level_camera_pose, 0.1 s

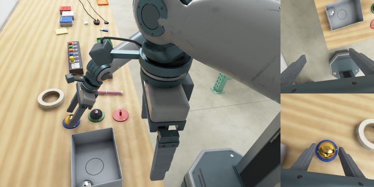R -251 645 527, -50 85 -16, -30 -1 95, 67. L 41 336 222, 0 100 0, -10 0 99, 128. Camera 679, 4 69 73, 100 -5 0
R437661382450585484470499595067 L510584306500600500490500599128

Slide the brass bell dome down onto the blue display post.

R438647382450585484470500595067
